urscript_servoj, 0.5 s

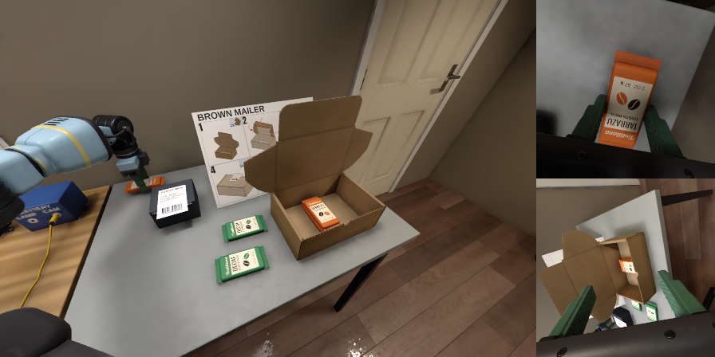R joints 105 79 -35 129 100 -78 108, 451 -293 287, 57 42 -71, -59 -40 -70, 80. L joints 119 55 -90 50 -90 87 -60, 594 570 27, 0 1 -100, 82 58 0, 48. Torso joints 315. Base. Camera 226 21 446, 75 19 -63, 24 -97 0
servoj([1.8388, 1.3855, -0.6059, 2.2586, 1.7483, -1.3558, 1.8864]) # right
rq_move(69) # right
servoj([2.0831, 0.9678, -1.5666, 0.8717, -1.5738, 1.5115, -1.0501]) # left
rq_move(143) # left
set_torso([0.315])
set_base([0.000, 0.000, 0.0000])

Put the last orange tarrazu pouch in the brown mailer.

servoj([1.8431, 1.3829, -0.6039, 2.2566, 1.7497, -1.3605, 1.8872]) # right
servoj([2.2555, 1.0781, -1.5901, 1.2397, -1.5270, 1.6690, -0.8939]) # left
rq_move(156) # left
set_torso([0.314])
set_base([0.000, 0.000, 0.0001])
